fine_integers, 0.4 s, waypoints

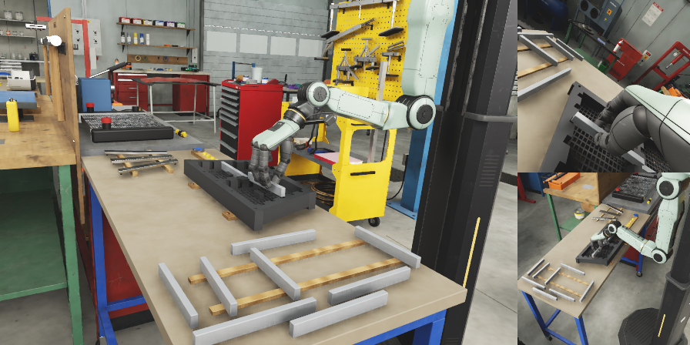R 512 150 84, 4 5 -100, 92 39 6, 7, tips 19 42 148, 30 68 150, 8 68 150, -13 52 68. Base. Camera 667 1161 398, -12 -95 -28, -99 11 5
51184,14980,8422,17378,26127,1026,663,1946,4187,14817,3024,6755,14997,753,6766,14998,-1345,5185,6770,0,0,0

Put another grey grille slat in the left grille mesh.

51104,15095,7364,17161,25884,571,0,2161,6024,14180,2870,5914,14639,707,5900,14619,-1344,5193,6773,1,0,0
